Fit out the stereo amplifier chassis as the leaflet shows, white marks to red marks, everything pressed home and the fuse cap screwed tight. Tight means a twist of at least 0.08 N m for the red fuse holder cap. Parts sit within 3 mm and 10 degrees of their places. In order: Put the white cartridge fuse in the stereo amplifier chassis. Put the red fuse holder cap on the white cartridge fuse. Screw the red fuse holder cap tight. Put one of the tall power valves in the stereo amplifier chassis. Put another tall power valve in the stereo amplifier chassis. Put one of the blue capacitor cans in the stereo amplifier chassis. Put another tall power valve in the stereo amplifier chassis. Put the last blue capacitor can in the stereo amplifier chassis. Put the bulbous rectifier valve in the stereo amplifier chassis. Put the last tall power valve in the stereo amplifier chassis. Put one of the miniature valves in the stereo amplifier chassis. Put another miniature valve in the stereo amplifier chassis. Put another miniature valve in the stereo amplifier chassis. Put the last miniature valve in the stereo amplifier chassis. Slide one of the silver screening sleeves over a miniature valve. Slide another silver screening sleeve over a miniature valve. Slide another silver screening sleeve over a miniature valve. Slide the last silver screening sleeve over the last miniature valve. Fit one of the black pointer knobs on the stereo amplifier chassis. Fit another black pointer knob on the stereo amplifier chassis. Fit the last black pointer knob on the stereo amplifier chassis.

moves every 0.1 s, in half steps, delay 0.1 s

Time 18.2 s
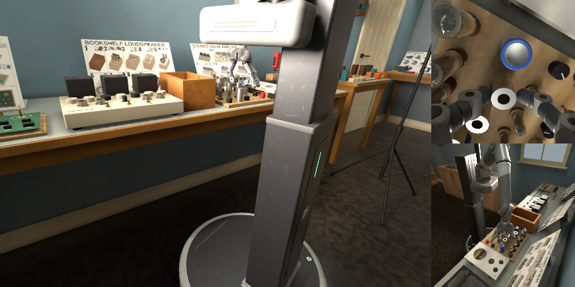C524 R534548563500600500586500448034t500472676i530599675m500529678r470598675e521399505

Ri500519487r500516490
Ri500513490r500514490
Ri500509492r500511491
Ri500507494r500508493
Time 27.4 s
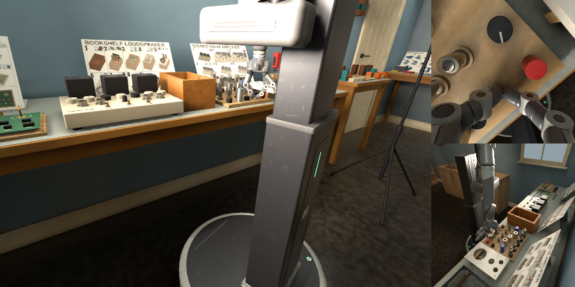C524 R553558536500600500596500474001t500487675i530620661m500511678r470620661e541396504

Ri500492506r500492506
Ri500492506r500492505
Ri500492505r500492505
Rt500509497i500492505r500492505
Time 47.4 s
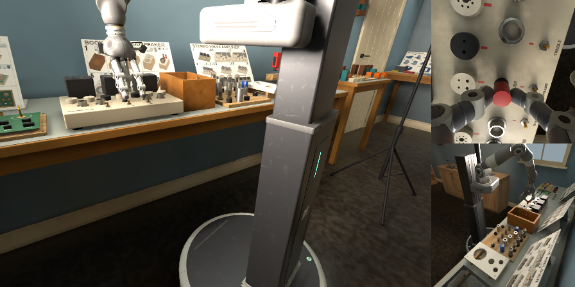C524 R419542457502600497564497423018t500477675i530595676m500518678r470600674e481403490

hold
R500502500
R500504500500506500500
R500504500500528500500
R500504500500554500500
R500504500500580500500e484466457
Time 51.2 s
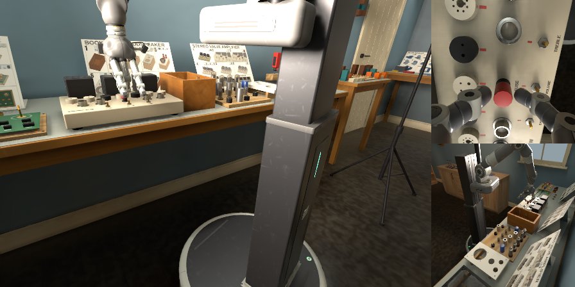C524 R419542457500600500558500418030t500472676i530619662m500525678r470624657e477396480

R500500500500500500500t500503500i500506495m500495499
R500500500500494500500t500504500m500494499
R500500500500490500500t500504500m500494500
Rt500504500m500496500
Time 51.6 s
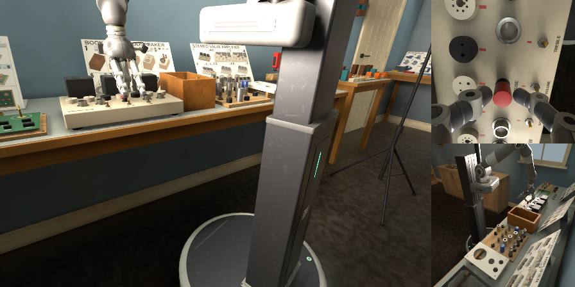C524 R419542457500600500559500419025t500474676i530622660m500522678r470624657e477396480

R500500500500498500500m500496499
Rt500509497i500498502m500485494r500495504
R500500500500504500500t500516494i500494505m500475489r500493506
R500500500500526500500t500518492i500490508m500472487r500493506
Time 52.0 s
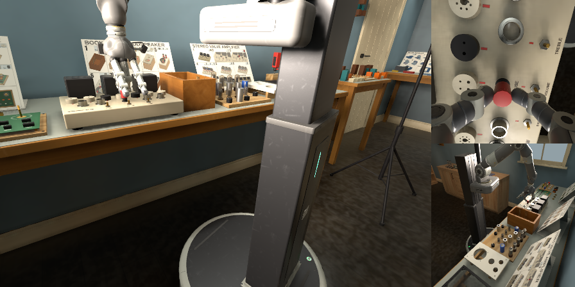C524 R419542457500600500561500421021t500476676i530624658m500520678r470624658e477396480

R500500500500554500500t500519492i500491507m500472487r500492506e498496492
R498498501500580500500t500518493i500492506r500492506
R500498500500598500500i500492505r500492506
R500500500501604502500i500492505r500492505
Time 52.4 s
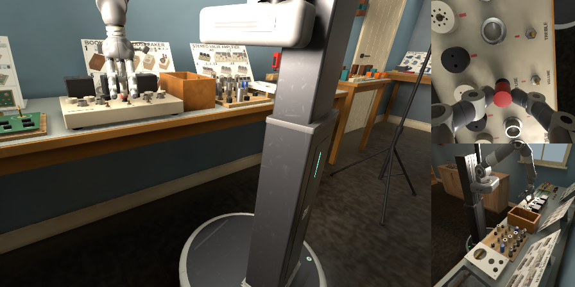C524 R419542457500600500527500404018t500477675i530614666m500519677r470614665e476395478

R500498500500604500500i500492505r500492505
R498498501500604500500i500492505r500492505
R499498503500604500500i500492505r500492505
R501498502500606500500
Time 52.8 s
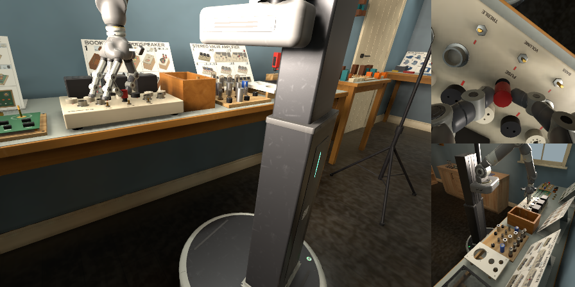C524 R418542457500600500450500414018t500477675i530605672m500519677r470605671e474392471

R499498503500604500500
R499498503502596499500
R501498502502582499500
R501498502500548500500
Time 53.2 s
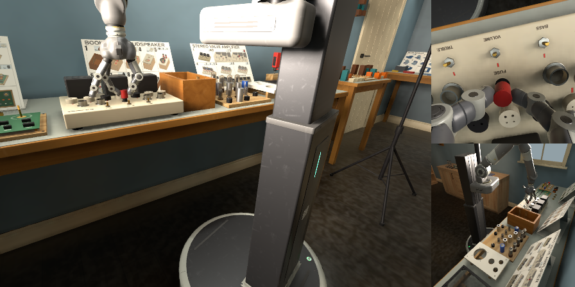C524 R418542457500600500403500474018t500477675i530599675m500519677r470599675e471390463

hold
hold
R501498502500502500500t500513495m500479491
R501498502500504500500t500505499m500492498
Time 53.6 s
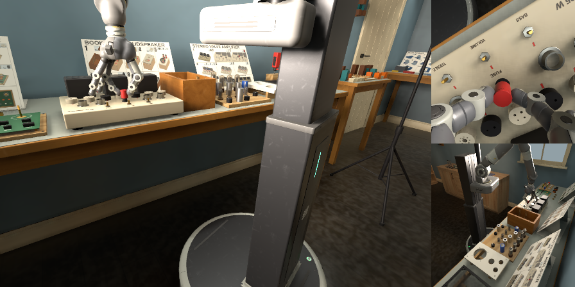C524 R418542457500600500400500496018t500477675i530599675m500519677r470599675e471389461

Rt500499500m500501500
R501498502502496499500t500498500m500502500
R500500500502470499500t500497500m500503500
R500500500500442500500
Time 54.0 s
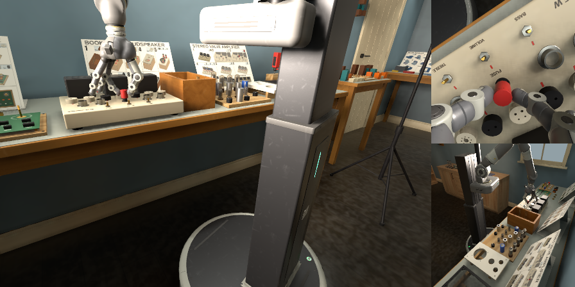C524 R418542457500600500400500498021t500476676i530599675m500521678r470599675e471389460

R500500500500418500500t500498500
R502500499500402500500i500502499m500502500r500502499
R501502497499398498500i500513492m500502500r500513492e512514544
R501500497499398498500i500519488m500502500r500515491
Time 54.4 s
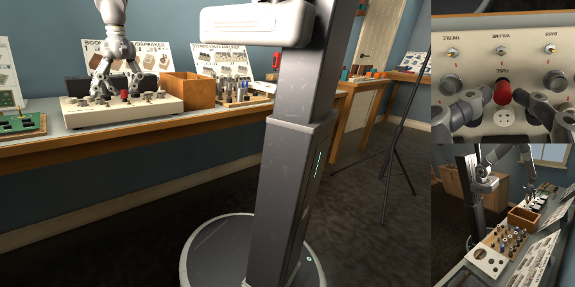C524 R418542457500600500418500442027t500473676i530599675m500523678r470599675e472390466

R500500500500398500500i500518488m500502500r500514491
R502500499500398500500t500499500i500512491r500511491
R500500500500398500500i500508493r500510491
R501500502500398500500r500509492
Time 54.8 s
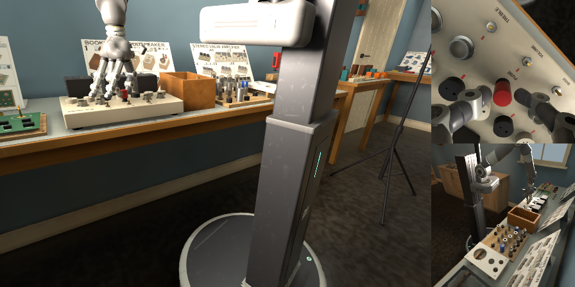C524 R418542457500600500483500401029t500473676i530619662m500525678r470615665e475393474

R501500502500406500500i500505496r500510491
R502500499500420500500
R502500499500454500500i500505496r500505496
R500500500500486500500r500505496
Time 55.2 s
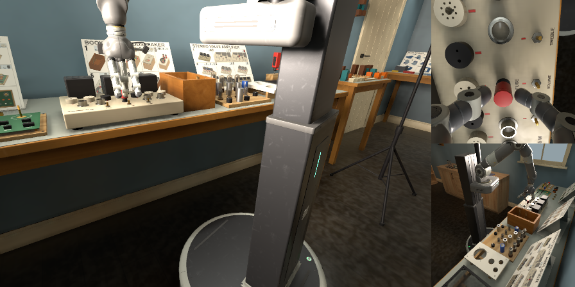C524 R419542457500600500552500415030t500472676i530622659m500526678r470621661e477396480

hold
Ri500501499r500502498
R500500500500500500500t500504500m500496500r500501499
R500500500500494500500t500505500m500495500
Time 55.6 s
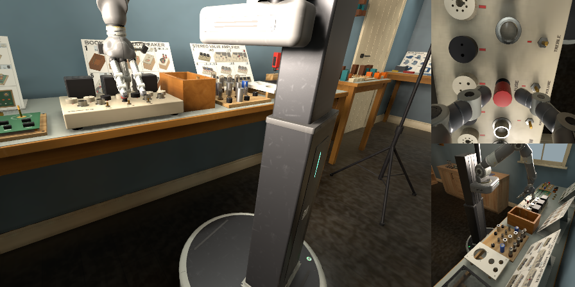C524 R419542457500600500558500418030t500472676i530623659m500526678r470623658e477396480

R500500500500490500500
Rt500505500m500495500
R500500500500498500500t500501500m500499500
Rt500507498i500500499m500489496r500500499
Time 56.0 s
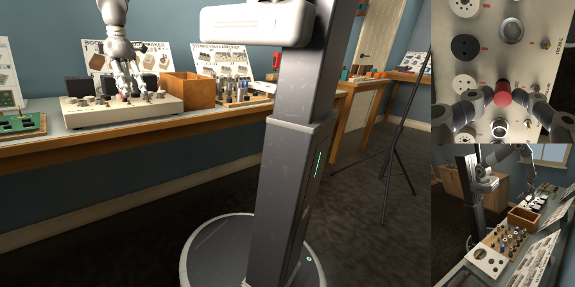C524 R419542457500600500561500421022t500476676i530623659m500521678r470623659e477397481

R500500500500504500500t500513495i500496503m500479491r500496503
R500500500500526500500t500519492i500493506m500471487r500493506
R500500500500554500500i500493506r500493506
R500498500500580500500t500519493i500494504r500494504
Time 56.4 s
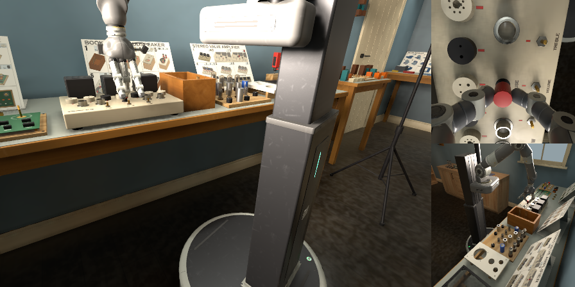C524 R419542457500600500550500413019t500478675i530615665m500520677r470615665e477396480

R500498500500598500500t500518493i500495504r500495504
R500498500500604500500i500496503r500496503e492488475
R500498500500606500500i500494504r500494504
R498498501500606500500i500496502r500497502
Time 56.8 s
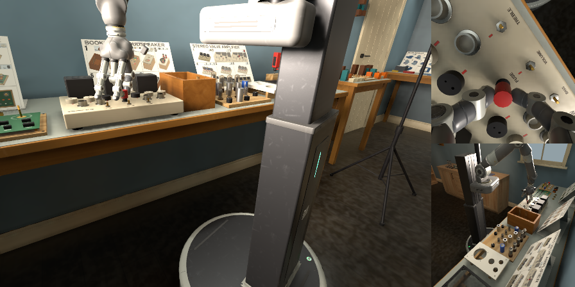C524 R419542457500600500478500402018t500478675i530610669m500520677r470610669e475394475

R498498501500606500500i500499501r500499500
R498498501500604500500i500499501r500499500
R498498501500602500500i500496502r500498501
R499498503502596499500i500499501r500495503
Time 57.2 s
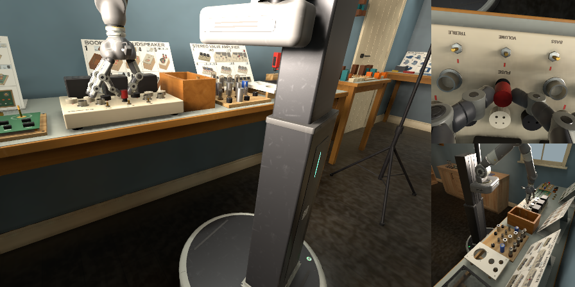C524 R418542457500600500414500449018t500478675i530607671m500519677r470606671e473391468

R499498503503582501500i500501499r500494503
R501498502501548502500i500500499r500496502
Ri500501499r500497501
Rr500497501
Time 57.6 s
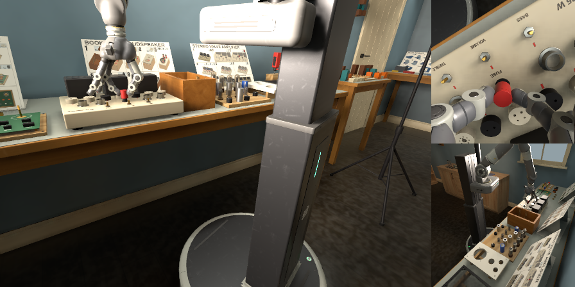C524 R418542457499600500400499496018t500478675i530602674m500519677r470600674e471389461

hold
R499498503500500500500t500514495i500505497m500479492r500498501
R499498503500502500500t500505499i500501500m500493498r500501500
R501498502500504500500t500499500i500499501m500501500r500502499
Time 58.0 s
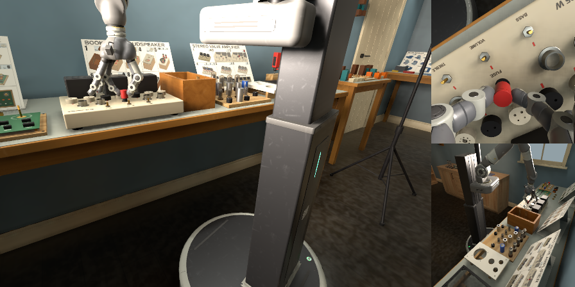C524 R418542457500600500400500497019t500477676i530603674m500519678r470598675e471389461

Rt500498500m500502500
R500500500500494500500t500497499m500503499
R500500500500470500500t500497499
R500500500501442497500i500505497m500503500r500505498
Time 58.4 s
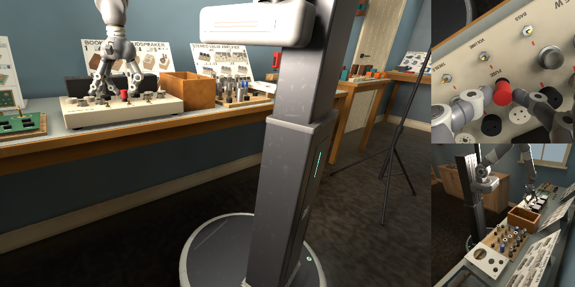C524 R418542457499600500400499494024t500474676i530600675m500522677r470599674e471389461

R502500499501418497500
R501500497500402500500i500513492m500502501r500513492
R502500499498398501500t500499501i500516489r500513491
R502500499500398500500i500511492r500513491
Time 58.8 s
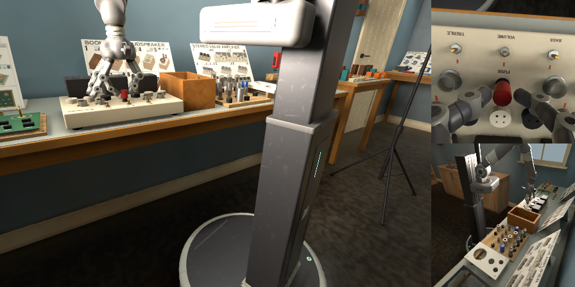C524 R418542457500600500425500434029t500473675i530607671m500524678r470608670e472390466

R500500500500396500500i500514489m500501500r500512490e512516538
R500502500500396500500r500509493
R501500502500398500500r500506495
R503500501500400500500i500505495r500504497
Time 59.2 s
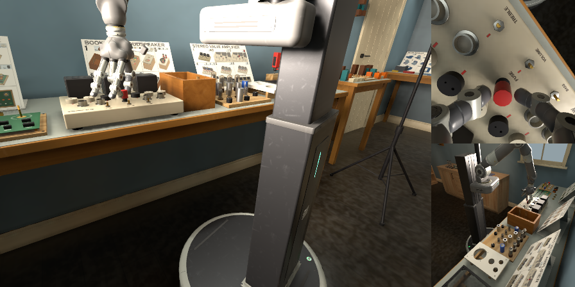C524 R418542457499600500485500401030t500472676i530619662m500525678r470621660e475394475

R500500500500406500500i500503497
R500500500502420499500
R500500500500454500500
R502500499500486500500
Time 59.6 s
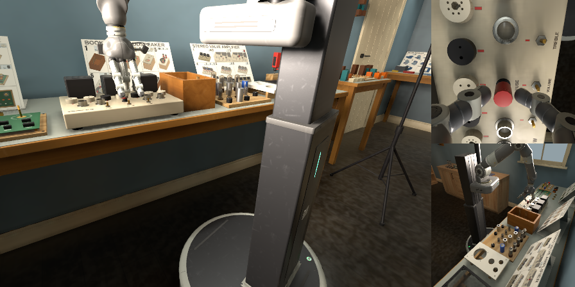C524 R419542457500600500556500417030t500472676i530621660m500526678r470624657e477396480

R500500500i500505496
hold
R500500500500500500500t500505500i500503497m500496500
R501500502500494500500m500495500
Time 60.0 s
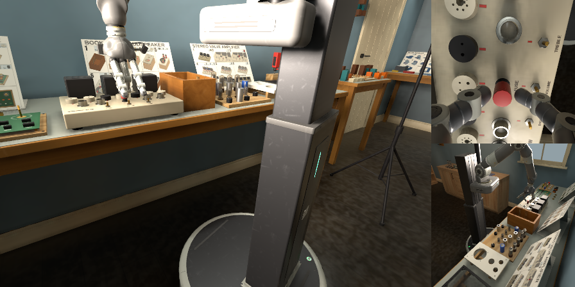C524 R419542457500600500558500419030t500472676i530625657m500526678r470625657e477397480

R501500502500490500500t500506500
Rt500506500m500495500
R499500498500498500500t500501500m500499500
Rt500507497i500497503m500488496r500498501
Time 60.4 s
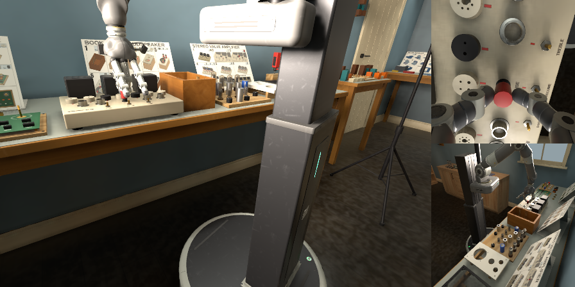C524 R419542457500600500562500422022t500476676i530625657m500522678r470625657e477397481

R499500498500504500500t500514494i500493506m500478491r500495505
R500500500500526500500t500520492m500471487r500492507
R500498500500554500500t500519492i500492506m500473487r500492506
R499498498500578500500t500519492i500492506m500472487r500492506e495492485
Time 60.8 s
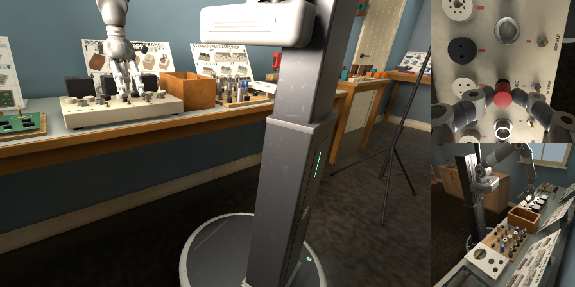C524 R419542457500600500551500414019t500478676i530619662m500520678r470619662e477396480

R499498498500594500500i500492506r500492506
R498498501500602500500i500492505r500492505
R497498499500604500500i500492505r500492505
R498498501501604502500i500492505r500493504
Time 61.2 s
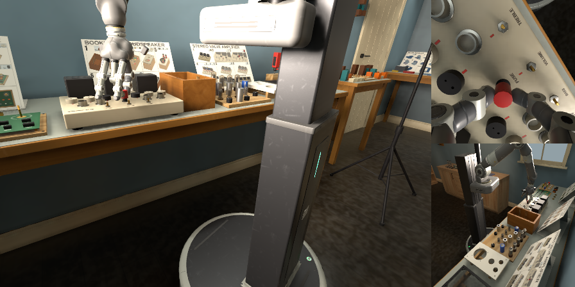C524 R419542457500600500480500402019t500478676i530609669m500520677r470609669e475394475

R498498501501606502500i500492505r500492504
R498498501500606500500i500492504r500492504
R499498503500604500500
R499498503500598500500i500496502r500494503
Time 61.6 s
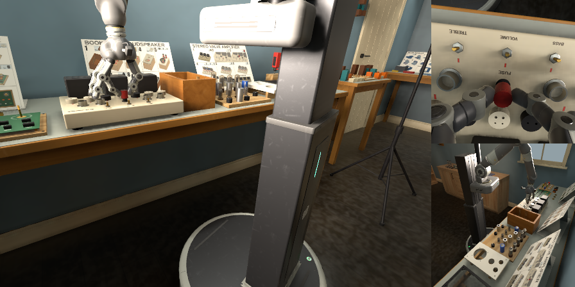C524 R418542457500600500415500447019t500478676i530600674m500520677r470600674e473391468

R499498503500586500500i500496502
R499498503500552500500
hold
hold
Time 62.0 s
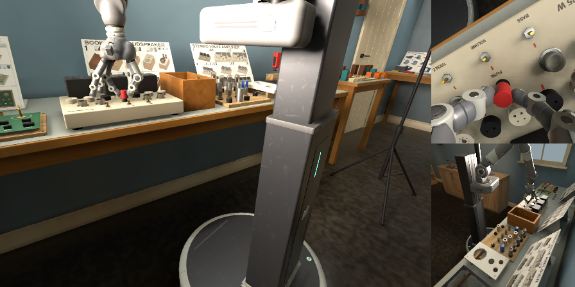C524 R418542457500600500400500496019t500478676i530596676m500520677r470595676e471390462

R499498503500502500500t500515494m500477491
R499498503500504500500t500506498m500491497
Rt500499500i500501500m500501500
R501498502502496499500t500498500m500502500
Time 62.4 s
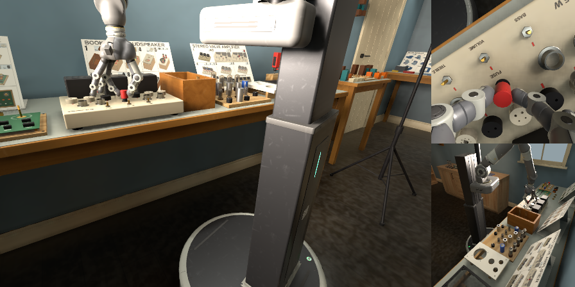C524 R418542457500600500400500498020t500477676i530595676m500520678r470595676e471390462

R501498502502470499500t500498500m500503500
R501500502500440500500t500497500i500499500m500503500
R503500501500418500500i500499500
R502502499500404500500
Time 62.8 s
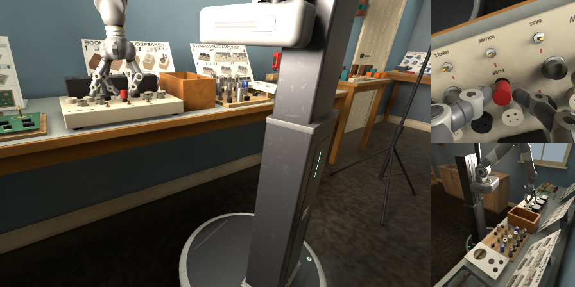C524 R418542457500600500405500468026t500474676i530595676m500523678r470595676e471390463

R501500497500398500500i500515492m500502500r500514492
R500500500500396500500i500520488r500519489e513516542
R502500499499398498500i500521487r500524485
R503500501499398498500i500515489r500517488
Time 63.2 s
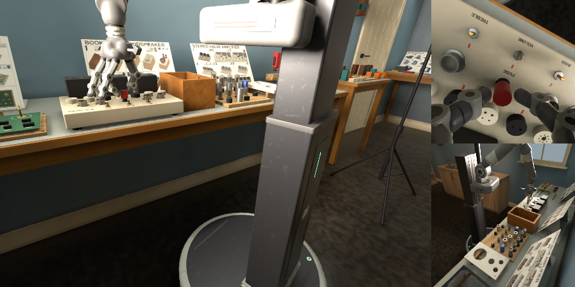C524 R418542457500600500456500410029t500472676i530609669m500525678r470609669e474392471

R500500500500398500500i500511491r500511491
R500502500500400500500i500507494r500506495
R501500502500406500500i500505496
R500500500500420500500
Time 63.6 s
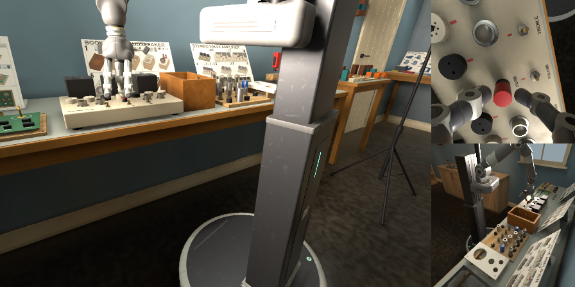C524 R418542457500600500531500405030t500472676i530623658m500525678r470624658e476396478

R502500499500454500500
R500500500500486500500
hold
hold
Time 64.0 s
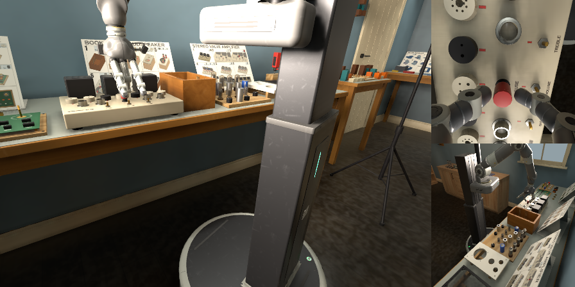C524 R419542457500600500558500418030t500472676i530625657m500525678r470624657e477397481

R500500500500494500500t500505500m500496500
R500500500500490500500t500506500m500495500
R500500500500492500500
Rt500506500m500495500
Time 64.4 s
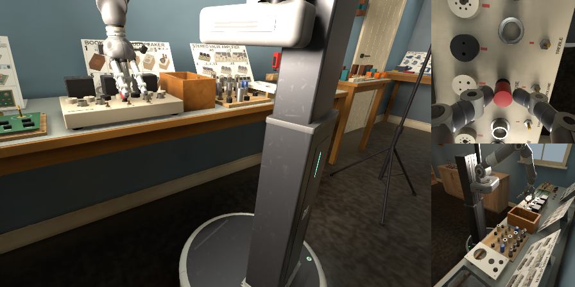C524 R419542457500600500561500421023t500476676i530625657m500522678r470624657e477397481

Rt500504499m500495499
R502500499500506500500t500511496i500497503m500484494r500497502
R502500499500528500500t500517492i500493506m500474488r500493506
R501500497500554500500t500519492i500492507m500472487r500492507
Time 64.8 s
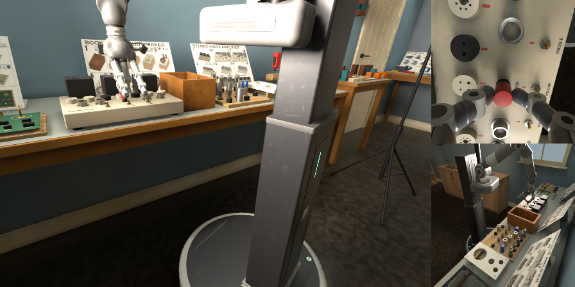C524 R419542457500600500558500419020t500478676i530624658m500520678r470622659e477397481

R499498498500580500500t500520491i500492506m500472487r500492506
R500498500500598500500t500520492i500492506r500492506e490488476
R500498500501604502500i500492506r500492506
R499498498501604502500i500492505r500492505
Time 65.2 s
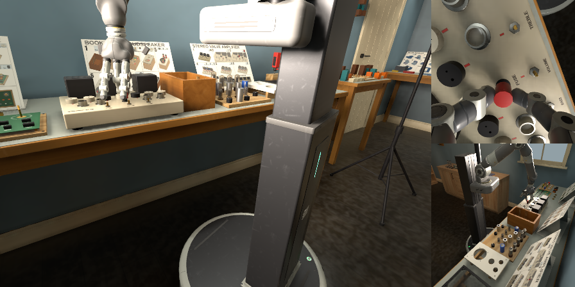C524 R419542457500600500498500400018t500478676i530614666m500520677r470613666e476395477

R497498499500606500500i500492505r500492505
R498498501500606500500i500496503r500496502
R498498501500604500500i500494503r500495503e491488471
R498498501500602500500i500496502r500495503
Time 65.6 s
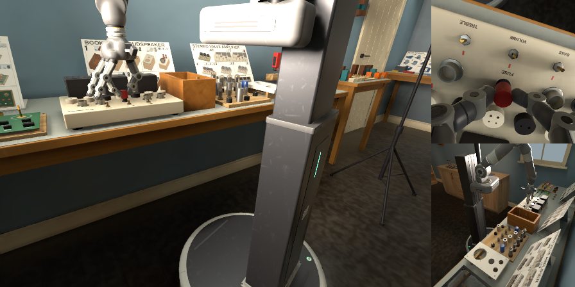C524 R419543457500600500426500433018t500478676i530607671m500520677r470605671e473392469

R498498501500596500500i500501499r500495503
R498498501500582500500
R499498503500548500500
R499498503500516500500
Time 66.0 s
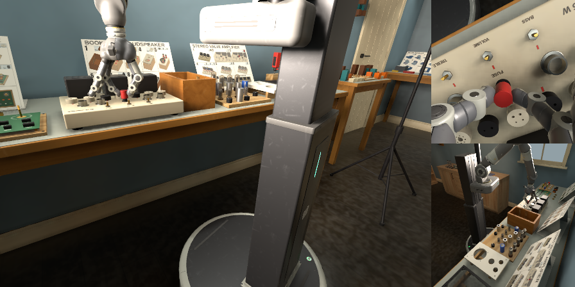C524 R418543457500600500400500493018t500478676i530602674m500520677r470601674e471390463

hold
hold
R499498503500500500500t500515494i500504498m500479491
R499498503500502500500t500505499i500501499m500492498
